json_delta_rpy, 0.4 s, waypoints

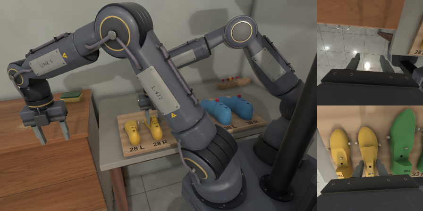R 400 199 65, 0 -1 -100, -17 -99 1, 38. L 376 562 129, 0 0 -100, -18 -98 0, 60. Base. Camera -195 458 499, 79 -38 -49, -45 -89 -3

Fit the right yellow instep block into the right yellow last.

{"right": {"position": {"x": -0.3, "y": -1.8, "z": 0.2}, "grip": 0.26}, "left": {"position": {"x": 0.0, "y": -1.9, "z": 0.5}}, "base": {"forward": 0.1, "left": -0.1, "turn_left": 0.0}}
